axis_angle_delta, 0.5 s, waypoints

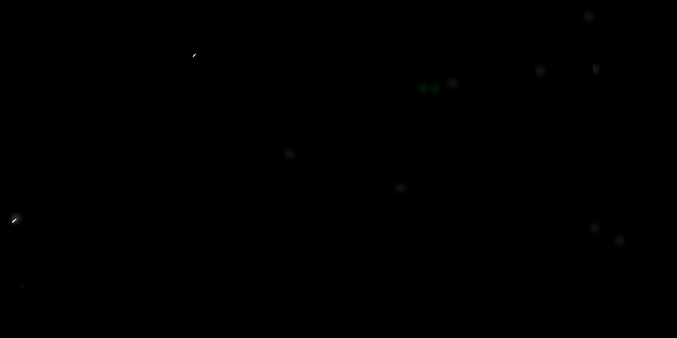R 516 -287 556, 35 81 -46, 93 -36 8, 116. L 586 301 395, 50 50 -71, -50 -50 -71, 0. Camera 764 -463 723, -4 78 -63, 98 15 13

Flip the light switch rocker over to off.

right position: -0.1 -0.1 0.0; rotation: 0.44 -0.72 -0.54 0.1
left position: -4.1 -4.1 1.5; rotation: 0.06 -0.48 0.87 0.2; gripper: 4.0
